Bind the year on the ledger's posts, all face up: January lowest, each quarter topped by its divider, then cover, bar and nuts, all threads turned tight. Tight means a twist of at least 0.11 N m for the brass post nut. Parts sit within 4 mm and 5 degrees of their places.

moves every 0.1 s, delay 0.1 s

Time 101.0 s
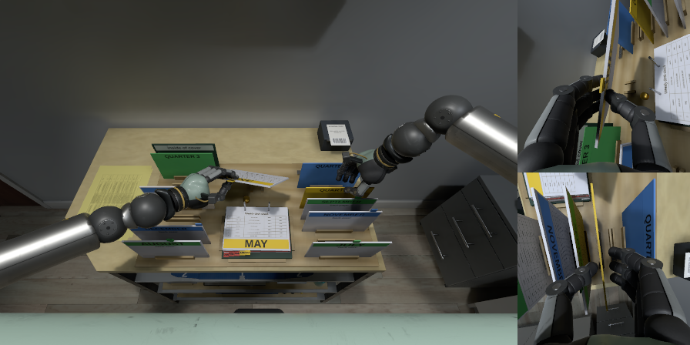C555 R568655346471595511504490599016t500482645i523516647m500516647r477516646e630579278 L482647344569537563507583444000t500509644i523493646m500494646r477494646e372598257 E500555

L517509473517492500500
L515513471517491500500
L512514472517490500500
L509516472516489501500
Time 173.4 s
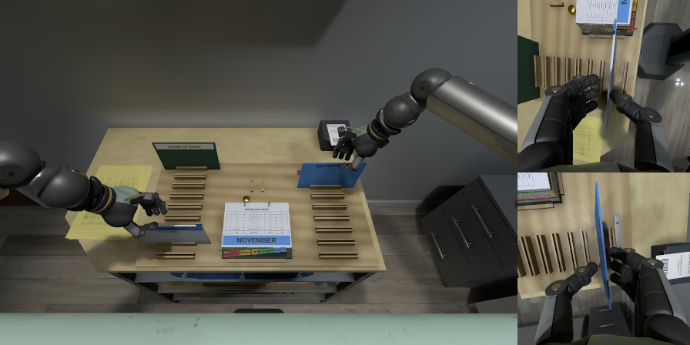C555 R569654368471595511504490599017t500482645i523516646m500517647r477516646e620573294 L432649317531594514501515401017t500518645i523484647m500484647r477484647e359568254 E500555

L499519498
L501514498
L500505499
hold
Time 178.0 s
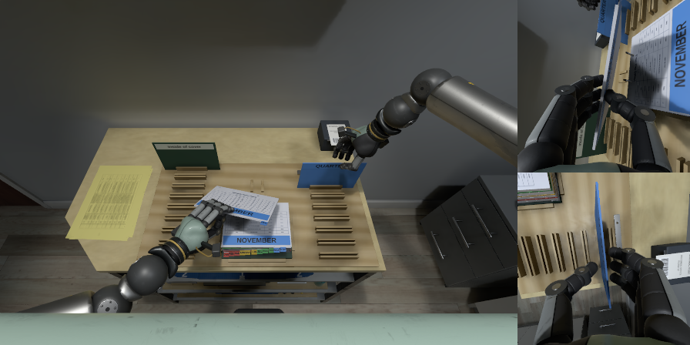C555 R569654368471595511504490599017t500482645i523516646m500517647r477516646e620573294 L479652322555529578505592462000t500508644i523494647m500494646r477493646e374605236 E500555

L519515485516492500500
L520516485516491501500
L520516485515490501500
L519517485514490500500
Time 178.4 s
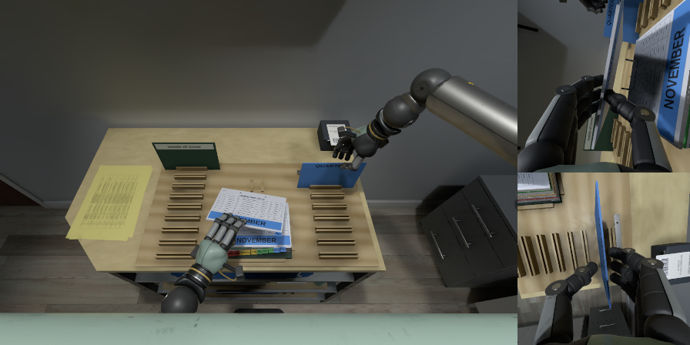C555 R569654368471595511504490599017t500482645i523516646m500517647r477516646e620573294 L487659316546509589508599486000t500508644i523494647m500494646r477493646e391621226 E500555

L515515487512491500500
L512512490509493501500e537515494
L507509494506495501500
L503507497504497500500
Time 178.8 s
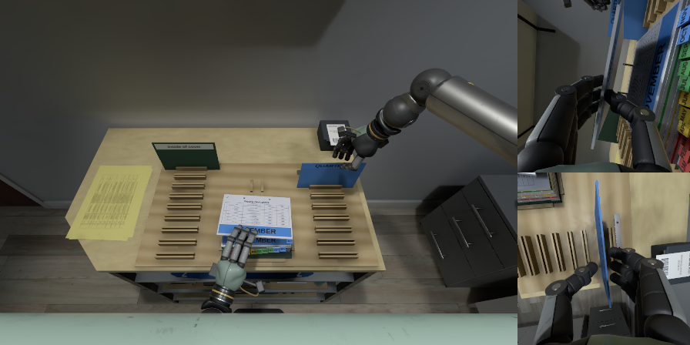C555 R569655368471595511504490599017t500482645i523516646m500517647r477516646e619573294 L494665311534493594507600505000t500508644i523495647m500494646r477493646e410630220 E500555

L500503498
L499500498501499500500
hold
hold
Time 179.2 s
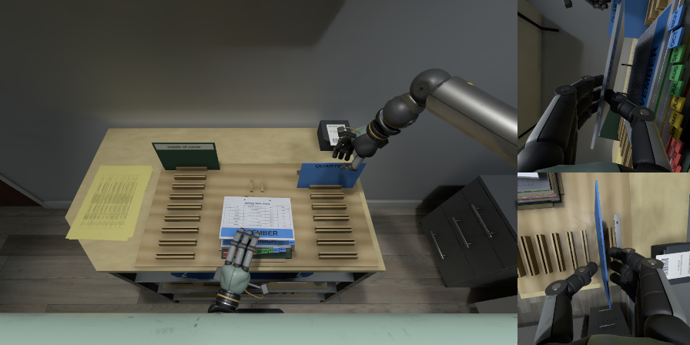C555 R569655368471595511504490599017t500482645i523516646m500517647r477516646e620573294 L495667310531489595507599509000t500508644i523495647m500494646r477493646e415632219 E500555

hold
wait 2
L498500499
hold
hold
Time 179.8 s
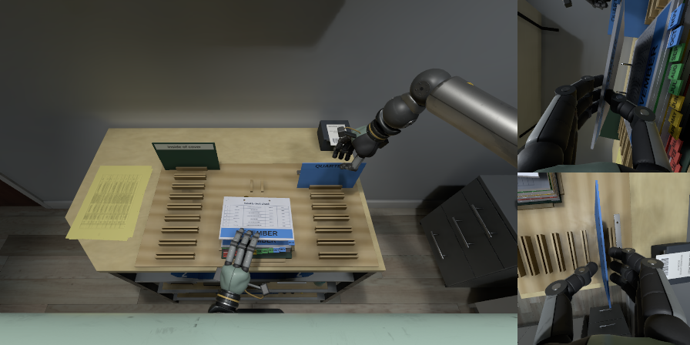C555 R569655368471595511504490599017t500482645i523516646m500517647r477516646e620573294 L495667310530489595507599509000t500508644i523495647m500494646r477493646e415632219 E500555

hold
L499501500501500498500t500472482m500519490r500518490
L499504500502500497500
L500505500
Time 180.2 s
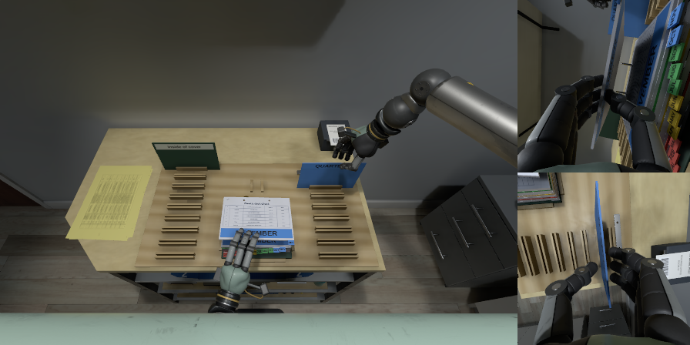C555 R569655368471595511504490599017t500482645i523516646m500517647r477516646e620573294 L494668311530488595508599510000t500508644i523495647m500494646r477493646e415632219 E500555

L500505500500499499500
L499505499
L499505499
L499502499
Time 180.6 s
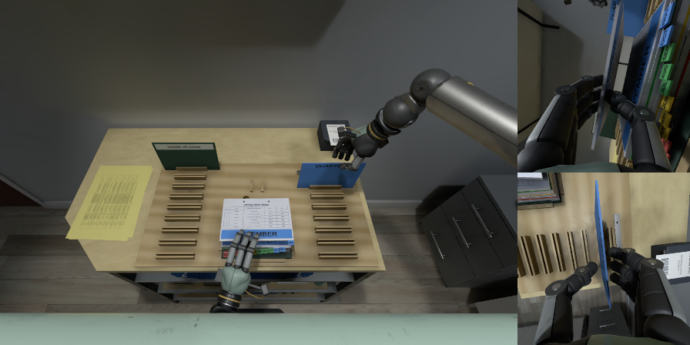C555 R569655368471595511504490599017t500482645i523516646m500517647r477516646e619573294 L494671311529487595509599510000t500509644i523494647m500494646r477493646e418633219 E500555

L499500499
hold
hold
R499512500t500501500i500499500m500497499r500499500 L499500500494500502500t500478488i500515493m500514493r500513494
R500524500t500505500i500496500m500494499r500496500 L499501500487501505500t500492497i500505498m500505498r500505498
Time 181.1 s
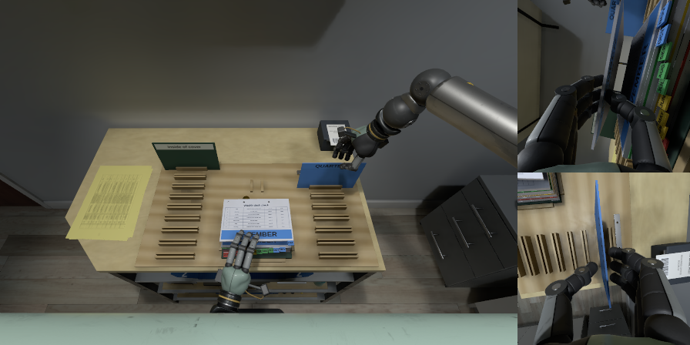C555 R569655368471595511504489599017t500482645i523516646m500517647r477516646e620573294 L494671311529489595509599509000t500509644i523494647m500494646r477493646e419633219 E500555

R500518499 L499501501484501507500t500501500i500499500m500499500r500499500
R499505500500500499500t500505500i500496500m500495500r500496500 L500500501483500507500
Rt500505500i500496500m500496500r500496500 L500500501483500506500r500499500
Rt500505500i500496500m500496500r500496500 L500501502484501506500t500500499i500500499m500499500
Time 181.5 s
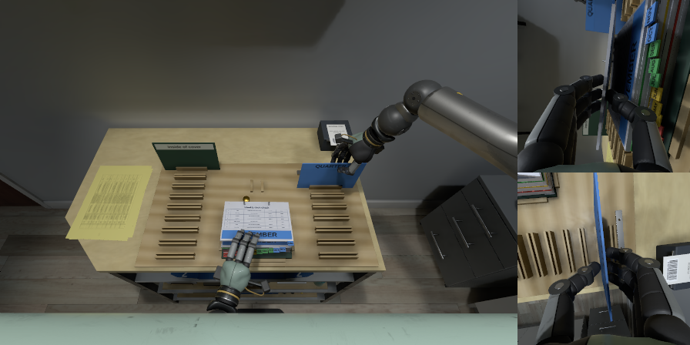C555 R569662368471595511504490599006t500487645i523512646m500510646r477512646e618576295 L495672311530515594499599485001t500511644i523492648m500492647r477492646e411630219 E500555

Rt500505500i500496500m500496500r500495500 L500502503484501507500t500502500i500498500m500497500r500497500
Rt500505500i500496500m500496500r500495500 L501502504484500507500t500507500i500492499m500491500r500493500e497501508
Rt500499500i500496500m500501500r500495500 L501502503484500506500t500509500i500489499m500492500r500493500
R499498499t500506497i500498499m500497499r500497499 L501502501485501506500t500509500i500493499m500495500
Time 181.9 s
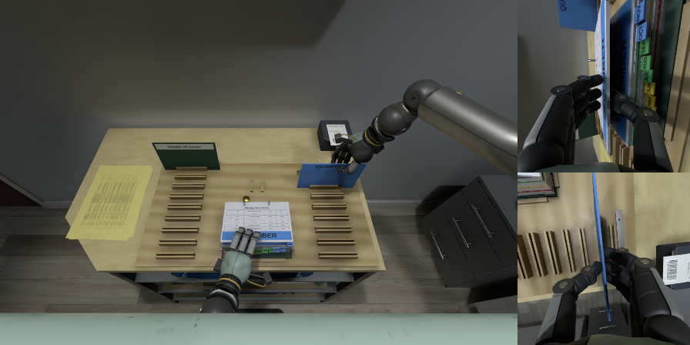C555 R569662368471595511504490599000t500490645i523508647m500508647r477507647e618576295 L495674313528540587489592461010t500515644i523488647m500487647r477488646e408629220 E500555

R499494498t500519490i500492496m500490496r500492496 L500500495490501504500t500507500i500497500
R499489498t500530481i500487493m500484492r500486492 L499499488t500505500
R499482499t500531479i500484492m500483491r500484491 L499499482i500501501
R498477499501500501500r500483491 L498497480t500503501i500501500
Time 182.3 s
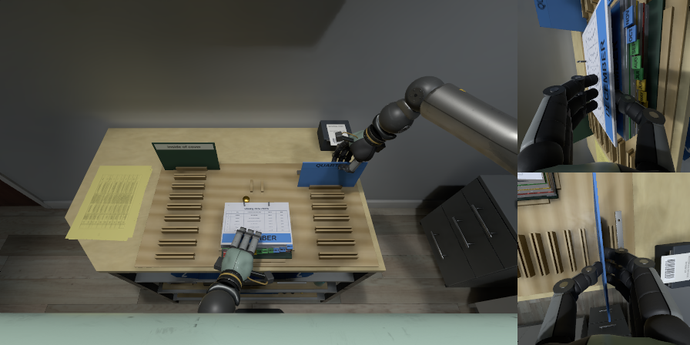C555 R569659368471595511504490599000t500492644i523507646m500506646r477506646e618575294 L495674310526552582484586451020t500521644i523483646m500484647r477484646e408629220 E500555

R490476497503498505500i500484492 L493493489501503496500t500502501
R480478496507497508500t500529481 L485489502500506491500t500498501
R472482495509496511500 L475490518499509488500t500495500
R469485494511495512500 L466494530498510486500t500495500
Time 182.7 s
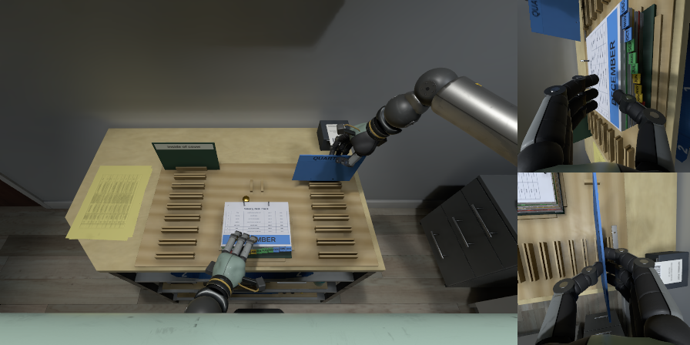C555 R563649368463591517502483599000t500493644i523507646m500506646r477506646e621574292 L491671308535549580489587451021t500523645i523484646m500484647r477484646e399625220 E500555

R469490492512494512500 L463496537495510487500
R470492489513494511500 L465496540493509489500t500498500
R472494487514495511500 L467495541492508491500
R474495486515496510500e512507477 L468494542490507493500
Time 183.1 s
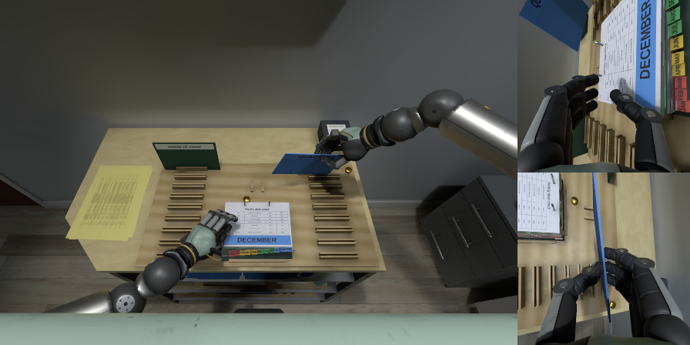C555 R550645364447580528498465594000t500493644i523507646m500506646r477506646e628577283 L477670324554547570497584446017t500519645i523484646m500484647r477484646e378609236 E500555

R476497484515497509500 L469493543489505495500
R477499483515497508500 L470492542488504496500
R477501482516497507500 L470489543487503497500e494482533
R478502481517498506500 L470488543486502498500
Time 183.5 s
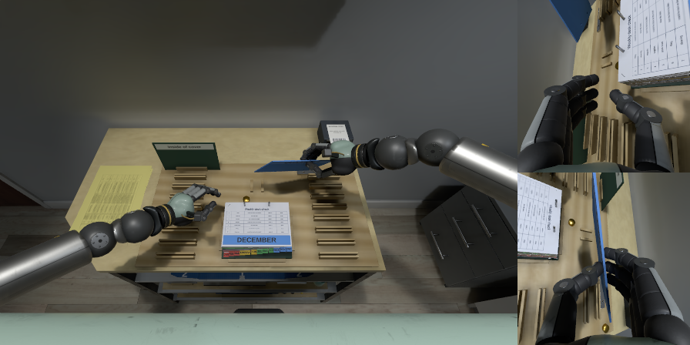C555 R539644358436564542499445583000t500493644i523507646m500506646r477506646e633581273 L463667343562553558499574433017t500518645i523484646m500484647r477484646e370599249 E500555

R478504478518500506500 L471486543485501500500
R479505477518501506500 L472485541484501501500
R480507474517502505500 L473482541483499503500
R481509473517503504500 L474481540483498505500
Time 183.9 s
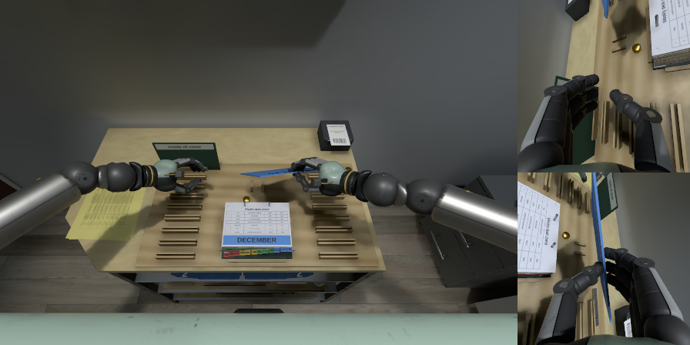C555 R529646349431546556503425566000t500493644i523507646m500506646r477506646e634587263 L451661362563565543498557418017t500518645i523484646m500484647r477484646e371593264 E500555

R481511472518504503500 L475481538484497507500
R482513471518505501500 L476482535484496508500
R483514470517507500500e482533483 L479483531485495510500
R483515469516508500500e477537481 L481484529486495512500
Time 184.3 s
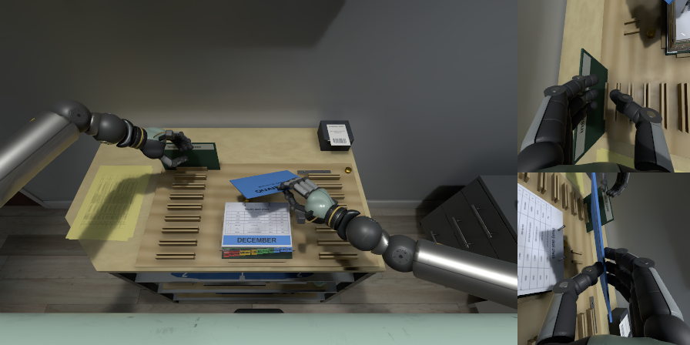C555 R521651337434528570509411545000t500493644i523507646m500506646r477506646e630598254 L440654379553579529499535406017t500518645i523484646m500484647r477484646e379588284 E500555

R484514470516509500500e472539477 L484488525487495513500
R484514469515510499500e467539475 L487491521488495513500
R484514470514512498500 L491495514489496512500
R484514471513513497500 L494500508491498510500
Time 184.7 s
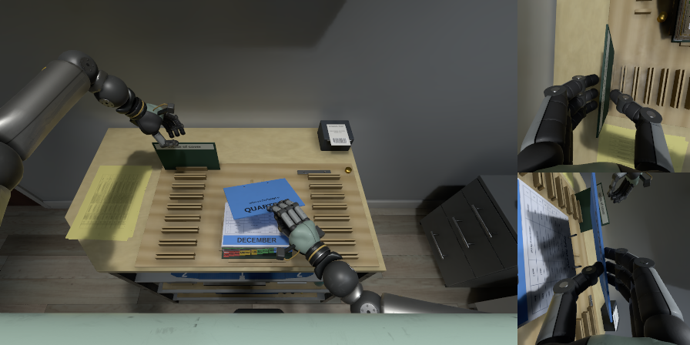C555 R513657324445512583513403523000t500493644i523507646m500506646r477506646e619614244 L433649390537592516501517401017t500518645i523484646m500484647r477484646e394576304 E500555

R484513471513513497500i500483491m500482491 L497510503495499506500
R485512473512513497500 L499517499
R487510478509511497500 L500514497
R490507484507509498500
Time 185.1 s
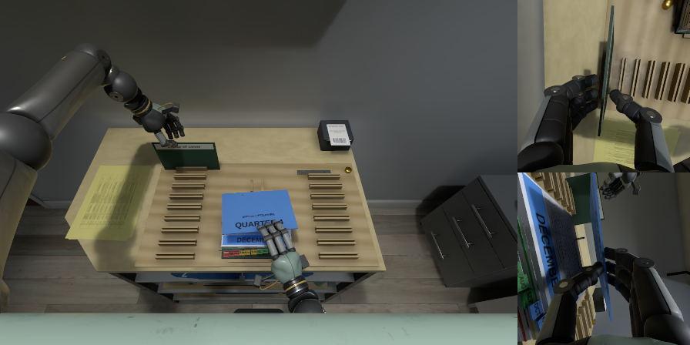C555 R507662313462498593510401502000t500493644i523507646m500506646r477506646e600628232 L431654391530595510502510401017t500518645i523484646m500484647r477484646e405572312 E500555

R495506491505507499500
R498505495503504499500
R500502499501502500500
R501500499
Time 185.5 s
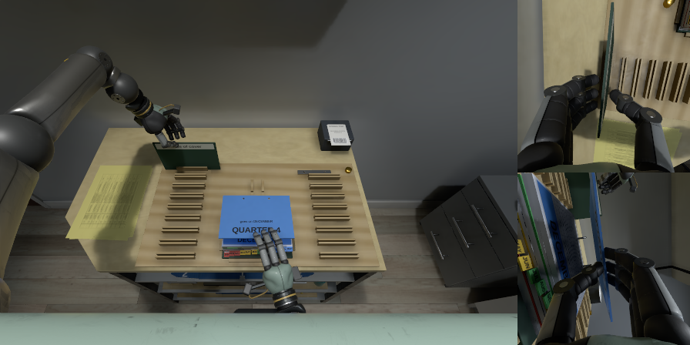C555 R505665310470493595508400495000t500493644i523507646m500506646r477506646e589632226 L432654391530595511502510401017t500518645i523484646m500484647r477484646e406573312 E500555

hold
hold
hold
R500499499501500500500
hold
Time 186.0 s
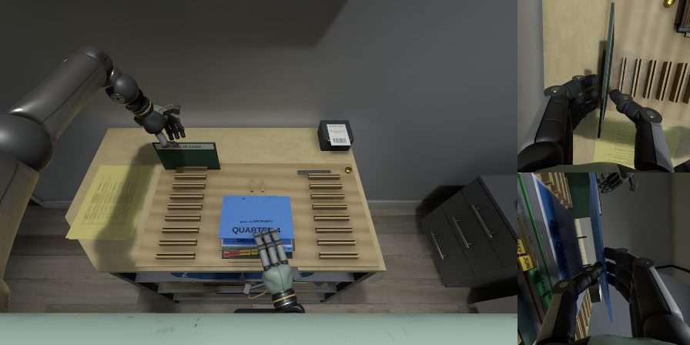C555 R505665310471493595508400495000t500493644i523507646m500506646r477506646e588633226 L431654391530595511502511401017t500518645i523484646m500484647r477484646e406573312 E500555

L502498498
hold
Rt500528482
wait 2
R502504499499500499500
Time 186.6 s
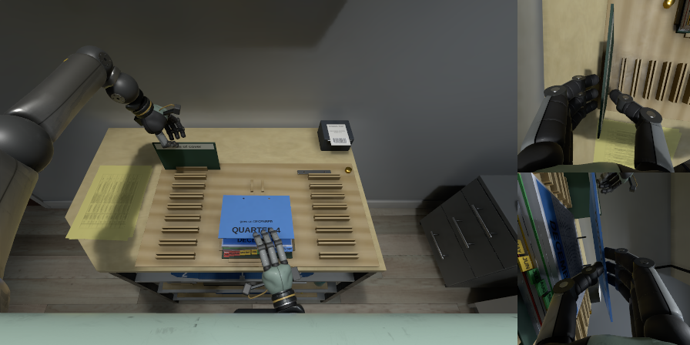C555 R505665310471492595508400495000t500493644i523507646m500506646r477506646e588633226 L432654391530595511502511401017t500518645i523484646m500484647r477484646e405573312 E500555

R502508499499500498500
R502509499499500498500
R501507499
R501506499
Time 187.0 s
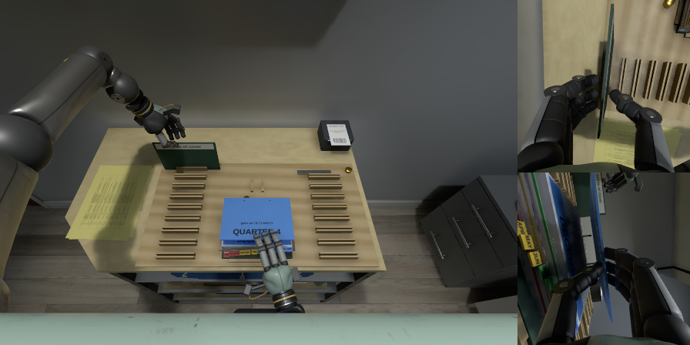C555 R505668310471495595506400496000t500493644i523507646m500506646r477506646e587633226 L432654391530595511502511401017t500518645i523484646m500484647r477484646e405573312 E500555

R501505499
R501502500
hold
hold
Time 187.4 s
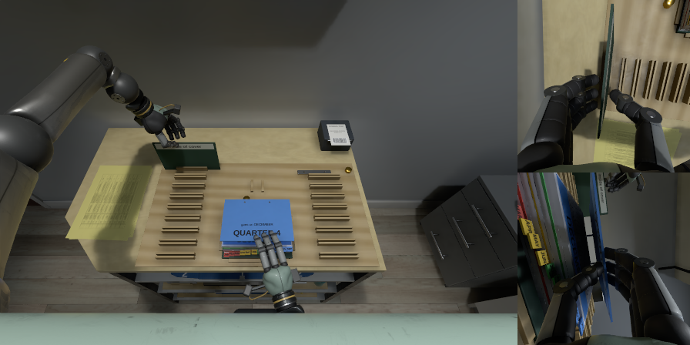C555 R505670310471495595506400496000t500493644i523507646m500506646r477506646e586633225 L432654391530595511502511401017t500518645i523484646m500484647r477484646e405573312 E500555

hold
hold
hold
R502500499
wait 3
R501500500494500498500t500515493i500491496m500491496r500491496e508497505 L501512498t500497500i500503500m500504500r500503500
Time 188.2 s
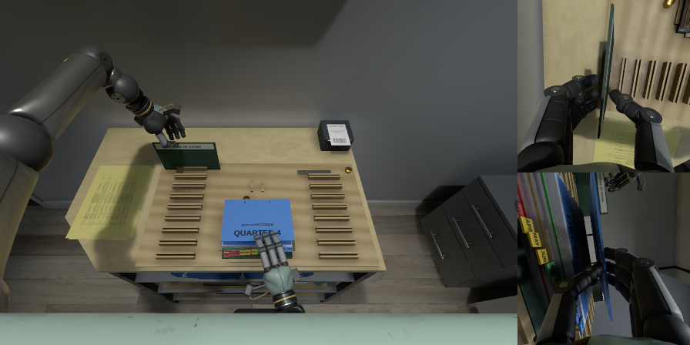C555 R506670310471495595506400496000t500493644i523507646m500506646r477506646e587633225 L432654391530595511502511401017t500518645i523484646m500484647r477484646e405573312 E500555

R501500500488500495500t500499500i500499500m500499500r500499500 L501524499499500500500t500495500i500504500m500505500r500505500
R501499500486500494500i500501500m500501500r500501500 L501518499t500495500i500504500m500505500
R501500502485500495500 L502505499t500495500i500504500m500506500r500505500
R500500502485500495500t500500499i500501500m500501500r500501500 Lt500495500i500504500m500506500r500505500
